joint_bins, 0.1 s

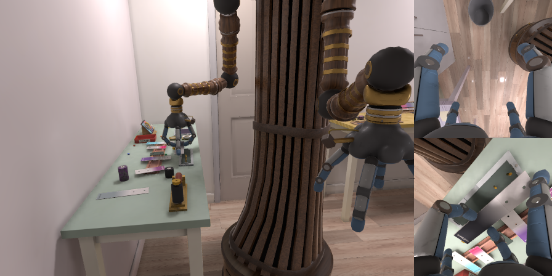R joints -30 -38 38 123 22 -91 42, 290 -410 59, 0 0 -100, 73 -68 0, 39, tips 0 -31 164, 135 0 167, 0 27 164, -136 0 165. L joints 23 4 6 110 0 -114 61, 492 466 147, 0 0 -100, 0 -100 0, 195, tips 0 110 179, 110 0 179, 0 -110 179, -110 0 179. Torso joints 567. Base. Camera 1095 537 445, -70 -65 -27, -67 74 -4

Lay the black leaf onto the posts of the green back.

130 126 123 130 127 129 130 31 128 128 128 128 128 128 128 128 128 128 128 128 128 128 128 128 128 128 128 255 128 128 128 128 128 128 128 128 128 128 128 128 128 128 128 128
